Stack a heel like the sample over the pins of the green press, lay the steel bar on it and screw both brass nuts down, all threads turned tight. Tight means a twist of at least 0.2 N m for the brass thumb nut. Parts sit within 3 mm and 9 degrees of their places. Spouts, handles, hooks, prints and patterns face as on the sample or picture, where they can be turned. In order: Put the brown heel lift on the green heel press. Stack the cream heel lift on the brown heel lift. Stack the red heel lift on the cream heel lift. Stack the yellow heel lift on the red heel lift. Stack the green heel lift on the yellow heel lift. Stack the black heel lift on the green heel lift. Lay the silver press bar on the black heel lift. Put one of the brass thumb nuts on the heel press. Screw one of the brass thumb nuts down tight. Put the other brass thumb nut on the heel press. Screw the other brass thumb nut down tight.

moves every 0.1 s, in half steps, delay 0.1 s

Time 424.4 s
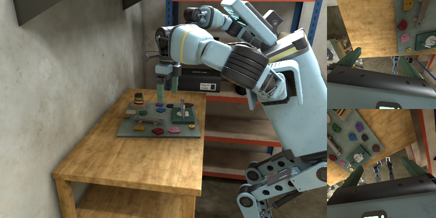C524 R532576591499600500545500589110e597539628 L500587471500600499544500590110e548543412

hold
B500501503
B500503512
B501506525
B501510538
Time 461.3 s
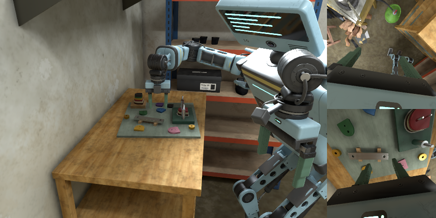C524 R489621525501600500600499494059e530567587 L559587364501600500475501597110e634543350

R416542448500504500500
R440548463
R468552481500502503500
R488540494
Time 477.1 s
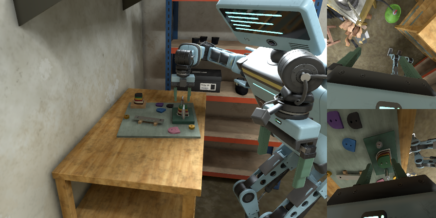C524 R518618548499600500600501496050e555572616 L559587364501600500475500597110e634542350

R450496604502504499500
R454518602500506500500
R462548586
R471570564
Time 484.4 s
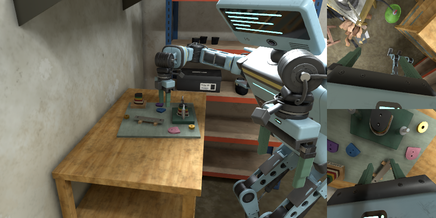C524 R495621535500600500544500410048e538571600 L559587364501600500475501597110e634542350

R431512474501586502500e467500449
R435522476498582501500e470504453
R450536480498564501500
R469544488501542502500
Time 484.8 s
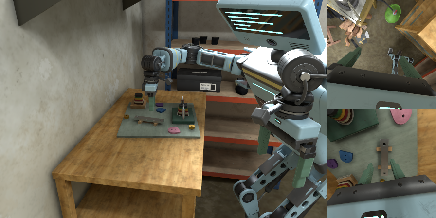C524 R480624530500600500483500401048e531571589 L559588364501600500475501597110e634542350

R485536494501520502500
R494524499
R500510500
hold
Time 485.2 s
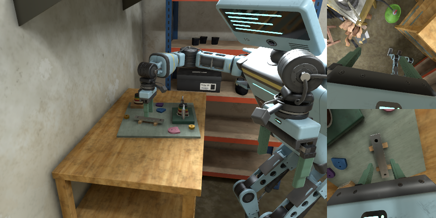C524 R477631529499600500470500405048e529574586 L559587364501600500475501597110e634543350

hold
R500500500
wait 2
R500514500
R500528500497500500500
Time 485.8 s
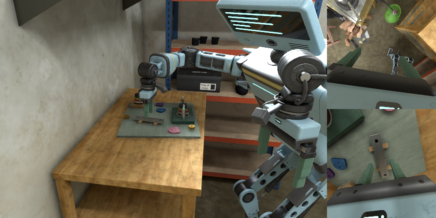C524 R477631529499600500471500404048e529574586 L559587364501600500475500597110e634543350

R500534500
R500528500500500500500
R500518500
hold
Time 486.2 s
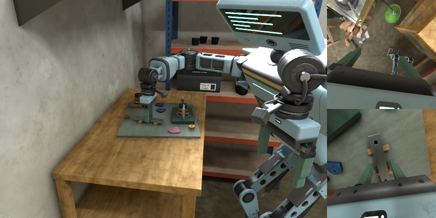C524 R477638529499600500471499404048e529577586 L559587364501600500475500597110e634543350

hold
R500500500500500500470
hold
hold
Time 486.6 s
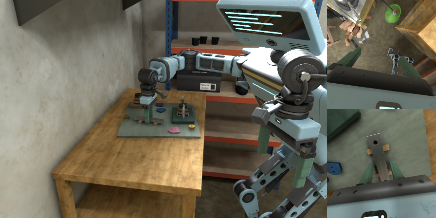C524 R477638529499600500470499404044e529577586 L559587364501600500475500597110e634543350

hold
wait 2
R500486500
R500468500
R503438500500496500500
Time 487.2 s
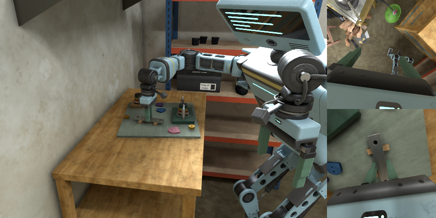C524 R477637529500600500470500404027e529577586 L559588364501600500475500597110e634543350

R508414501500490500500
R520404507500474500500
R535410514500456500500e518462524
R549434519500440500500e523474535
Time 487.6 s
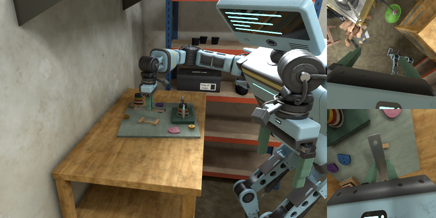C524 R479621529499600500480499402027e530571588 L559587364501600500475500597110e634543350

R557458523500428500500e527486540
R563484525502422499500e528496541
R565492524500420500500
R565496524499420498500
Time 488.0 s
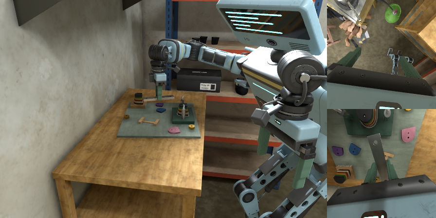C524 R491612534499600500530500405027e536567596 L559588364501600500475500597110e634543350

R566500525500420497500
R565500524502420499500
R562498523500420500500
R562500523500422500500
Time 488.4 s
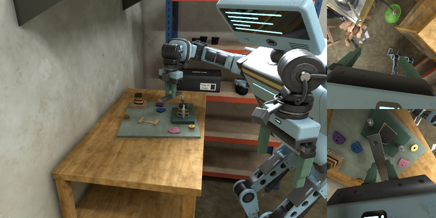C524 R505612539499600500579500438027e543569605 L559587364501600500475500597110e634542350

R559504523500426500500e537502533
R549508519500440497500
R534510512500458497500
R516512505500478500500
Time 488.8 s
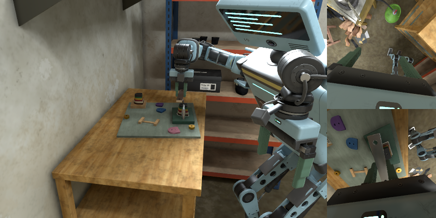C524 R518613543500600500599500487027e550571612 L559588364501600500475500597110e634543350

R504512502500492500500
R501508502
hold
hold
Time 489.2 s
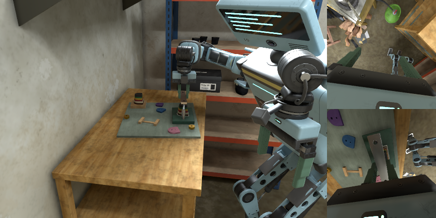C524 R520615544500600500600500497027e552572613 L559587364501600500475500597110e634543350

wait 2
R499504498
R500512500500500503500
R500516500
R500514500
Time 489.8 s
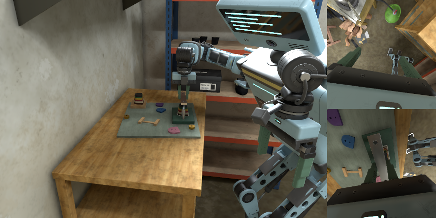C524 R520617544499600500600501497027e552573613 L559587364501600500475500597110e634543350

R502508499
hold
hold
hold
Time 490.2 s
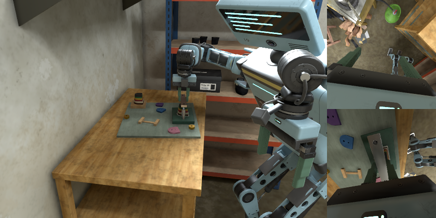C524 R520619544499600500600501497027e552573614 L559587364501600500475501597110e634543350

R500508500
R500518500
R500522500
R500516500
R500508500
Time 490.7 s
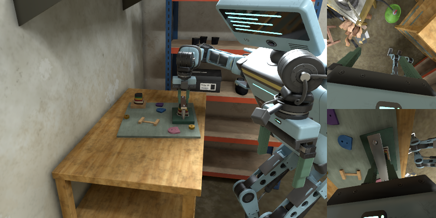C524 R520622544499600500600501497027e552575614 L559587364501600500475501597110e634543350

R500502500500500500518
hold
hold
hold
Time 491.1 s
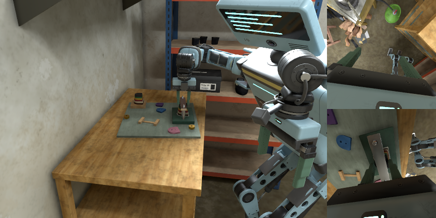C524 R520624544499600500600501497045e552575614 L559587364501600500475500597110e634543350

hold
hold
R502486499
R500472497500494500500
R502462489500472500500
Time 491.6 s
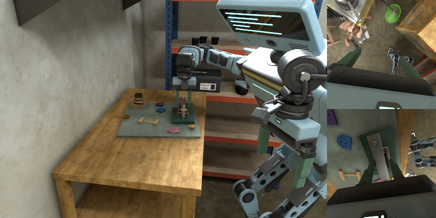C524 R520622544499600500600501497045e552575614 L559587364501600500475500597110e634543350

R506462478500448500500
R509472468500426500500e479480478
R510484463500412500500
R510492460500406500500
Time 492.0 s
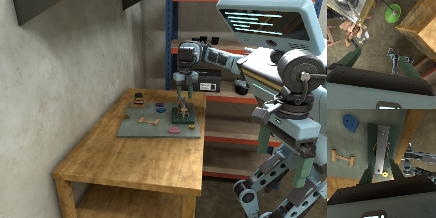C524 R521615539499600499592501539045e549572611 L559587364501600500475501597110e634543350

R512498459500406500500
R512500459500406500500
R510502460502404499500e471496467
R510500460500404500500e472494466
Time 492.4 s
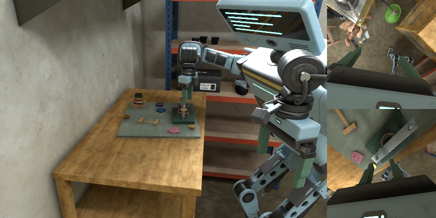C524 R524614530499600499545501589045e543571605 L559587364501600500475501597110e634543350

R510500460500406500500e472498466
R510500460500406500500e472502466
R510504460500404500500e474502465
R510510460500406500500e475504463
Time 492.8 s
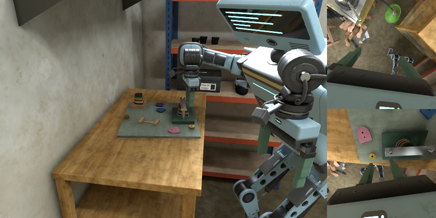C524 R526614521500600500476500597045e536571598 L559588364501600500475501597110e634542350

R510522460500410500500e475512463
R509546466500420500500e479524468
R508566474500436500500e484536479
R505570484500460500500e491534492
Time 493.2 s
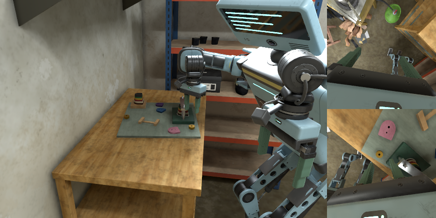C524 R528622513500600500423500564045e531573590 L559588364501600500475500597110e634543350

R502562493500482500500
R500542497500494500500
R500524500
R500510500
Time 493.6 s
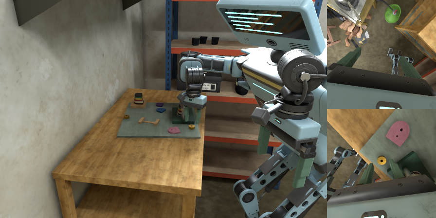C524 R528633512500600500415500553045e530580588 L559587364501600500475501597110e634542350

hold
hold
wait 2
R500514500498500501500
R500528500
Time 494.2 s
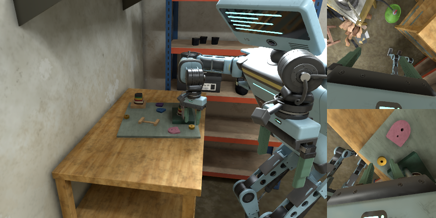C524 R528634512500600500415500553045e530580588 L559587364501600500475500597110e634542350

R501532502
R498528501
R500518500
R500506500
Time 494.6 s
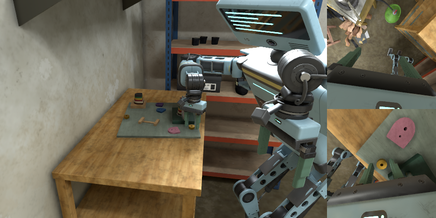C524 R528640512499600499415500553045e530584589 L559587364501600500475500597110e634542350

hold
R500500500500500500475
hold
hold
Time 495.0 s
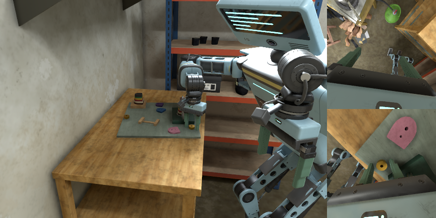C524 R528641512499600499415500553045e530584589 L559587364501600500475500597110e634542350

hold
hold
hold
R500484500
R500466500
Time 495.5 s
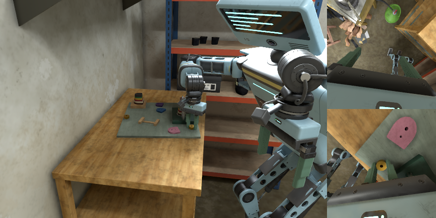C524 R528641512499600499415500553026e530584589 L559587364501600500475500597110e634542350

R497434502
R496408508500498500500e504448505
R492394516500496500500
R484398529500494500500
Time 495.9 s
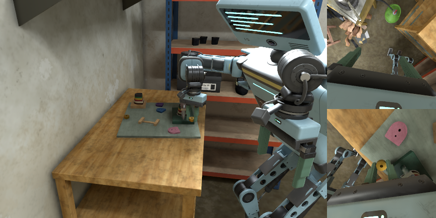C524 R528628512499600499415500553026e531577590 L559587364501600500475500597110e634542350

R476430548502490499500
R470464560502486499500
R468492561500486500500
R471508554500488500500
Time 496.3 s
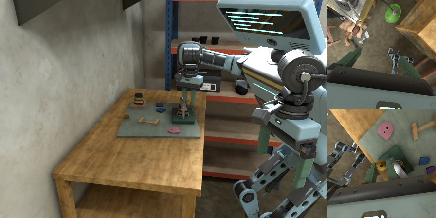C524 R523612522500600499411500546026e536572597 L559588364501600500475500597110e634542350

R482516533500492500500
R494516512
hold
R500504500
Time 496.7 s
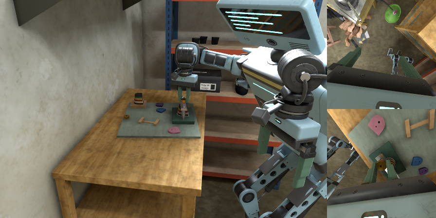C524 R519615529500600499409500541026e540574603 L559587364501600500475500597110e634542350

hold
hold
hold
R500506500
R501514502501500502500
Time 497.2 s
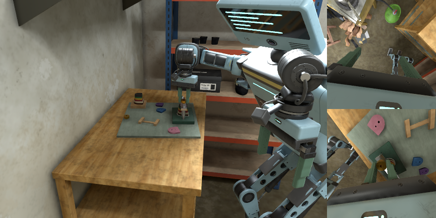C524 R519615529500600499409500541026e540574603 L559587364501600500475500597110e634542350

R501518502
R500516500
R500514500
R500514500
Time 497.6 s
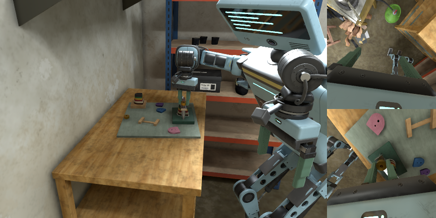C524 R519618530499600500409499541026e540576603 L559587364501600500475500597110e634542350

hold
R500508500
Re501494502
hold
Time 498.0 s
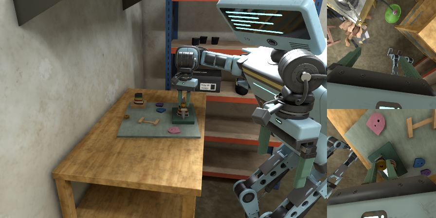C524 R520619529499600500409499541026e540576603 L559587364501600500475500597110e634542350

hold
R500508500502546499500
R500506500502594499500
R500506500500614500500
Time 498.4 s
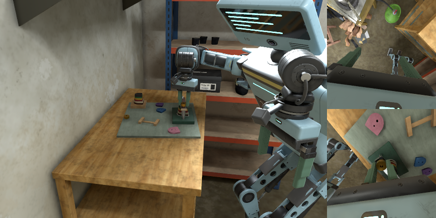C524 R520619529499600500415499552026e540575603 L559587364501600500475500597110e634542350

R500506500500616500500e500498500
R500506500500618500500
R500506500499618498500e502494503
R500506500499616498500
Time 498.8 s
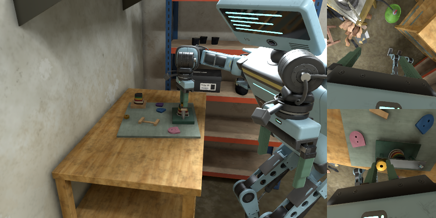C524 R520619529499600500482500598026e540575603 L559588364501600500475500597110e634543350

R500506500500616500500
R500506500500616500500e500498500
R500506500500616500500
R500506500500618500500
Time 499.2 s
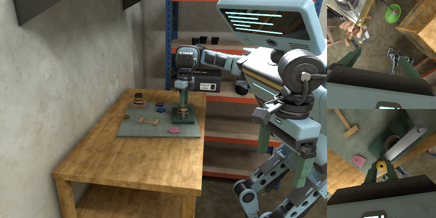C524 R520619529499600500554500584026e540574603 L559587364501600500475500597110e634543350

R500506500500618500500e501494502
R500506500498616501500
R500506500498616501500
R500506500500618500500
